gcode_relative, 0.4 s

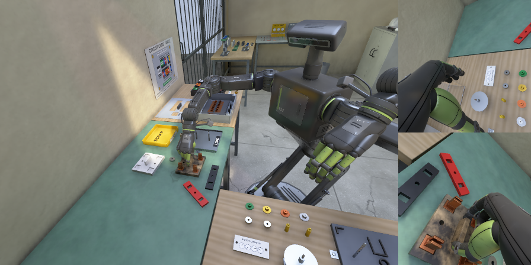R 581 -83 894, 1 0 -100, 61 80 0, 27, tips 15 19 125, 15 77 125, 6 45 63, -10 43 56, -22 42 51. L 337 373 1170, 0 0 -100, -100 0 0, 96, tips 15 12 123, 21 -106 124, 4 -106 125, -13 -107 122, -28 -104 102. Base. Camera 737 584 1537, -25 -78 -58, -93 36 -8

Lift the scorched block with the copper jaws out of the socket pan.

T1 G91 G1 X0.5 Y0.6 Z-3.1 A0.0 B0.0 C0.0 S11.6
